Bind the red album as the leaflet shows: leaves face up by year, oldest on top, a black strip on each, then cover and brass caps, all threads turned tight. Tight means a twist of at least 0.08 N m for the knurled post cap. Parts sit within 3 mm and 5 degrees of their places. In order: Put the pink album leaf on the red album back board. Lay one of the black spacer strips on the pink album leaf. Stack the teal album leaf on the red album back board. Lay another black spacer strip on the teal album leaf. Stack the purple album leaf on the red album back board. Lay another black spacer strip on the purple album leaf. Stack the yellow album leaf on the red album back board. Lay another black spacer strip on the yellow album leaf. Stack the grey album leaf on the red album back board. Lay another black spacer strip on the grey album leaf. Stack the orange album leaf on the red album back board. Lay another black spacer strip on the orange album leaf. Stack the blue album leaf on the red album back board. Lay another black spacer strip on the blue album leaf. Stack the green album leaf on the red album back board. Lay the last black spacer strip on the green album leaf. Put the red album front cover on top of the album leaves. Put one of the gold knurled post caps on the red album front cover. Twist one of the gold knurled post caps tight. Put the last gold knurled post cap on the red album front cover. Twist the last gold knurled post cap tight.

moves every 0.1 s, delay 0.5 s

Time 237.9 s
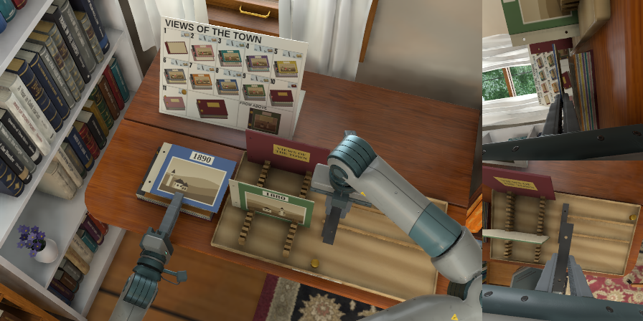C560 R535775375501600504595500468023e595737315 L441808404532500595500600500004e380844276

R433501522500500501500e441484564 Le489501500
R433501522500500501500e441475557
R433501522e439468552
R433502522500500501500e437463547
R433503522e436462542
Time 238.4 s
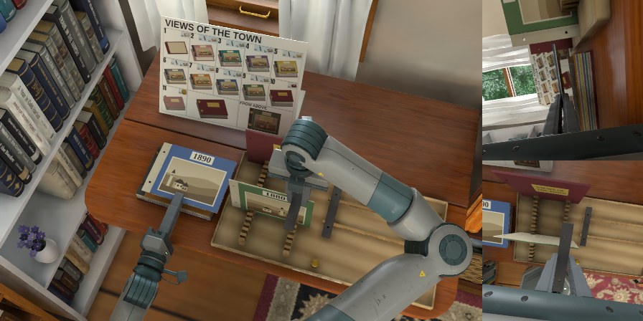C560 R513774383501600503595500467023e582744341 L441808404532500595500600500004e380844276

R435507522e433469539
R437512521500501501500e431482537
R439521521e432494534
R440528520
R442535519500500502500
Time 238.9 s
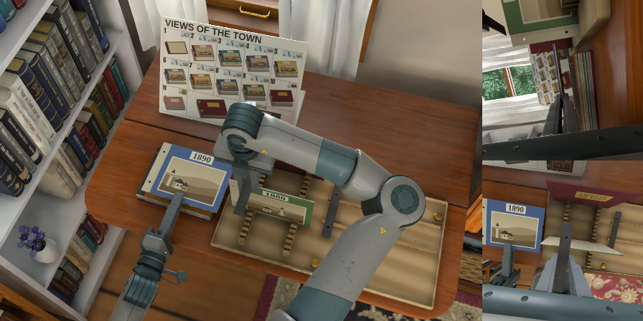C560 R484774393501600502595499467023e562736362 L441808404532500595500600500004e380844276

R443539518
R444541518
R446542518
R451538516500500501500
R458533514
